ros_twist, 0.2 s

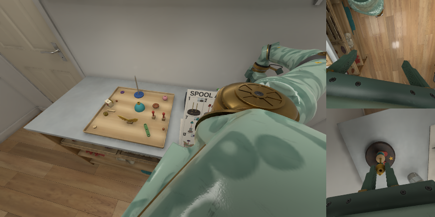R 6 -794 137, -1 0 -100, -40 91 0, 21. L 349 264 326, 0 0 -100, 0 100 0, 110. Base. Head -55 48. Camera 112 -65 550, 38 -55 -74, -82 -57 0

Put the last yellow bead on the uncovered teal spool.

right_twist: {linear: {x: -0.007, y: -0.001, z: -0.022}, angular: {x: 0.00, y: 0.00, z: 0.00}}
right_gripper: {position: 0.015}
left_twist: {linear: {x: 0.000, y: 0.000, z: 0.000}, angular: {x: 0.00, y: 0.00, z: 0.00}}
left_gripper: {position: 0.110}
cmd_vel: {linear: {x: 0.000, y: 0.000}, angular: {z: 0.00}}
head: {pan: 0.00, tilt: 0.00}
